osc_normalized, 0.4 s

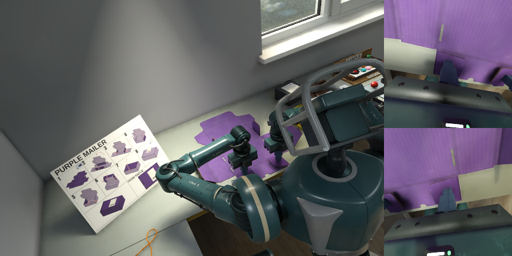R 382 -32 825, 0 0 -100, 17 -99 0, 0. L 362 132 825, 0 -1 -100, 17 -99 1, 0. Base. Camera -367 358 1698, 79 -6 -61, -22 -96 -19

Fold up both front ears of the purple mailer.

[0.124, -0.203, 0.333, 0.000, 0.000, 0.000, 0.29, -0.042, 0.213, 0.346, -0.005, 0.005, 0.338, 0.27, 0.000, 0.000, 0.000]
